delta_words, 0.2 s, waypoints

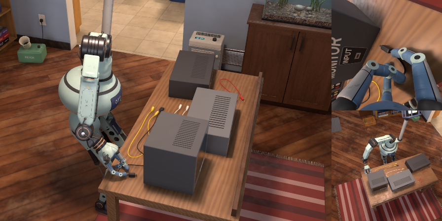R -127 1277 1323, 72 66 -23, -63 75 18, 33, tips 0 28 102, 17 9 146, -22 14 146. Base. Camera 1307, 2 58 81, 100 -3 0

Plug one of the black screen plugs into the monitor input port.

R right 3 up 8 ccw 6 tipright 1 close 4i500500501m504496501 B500500500
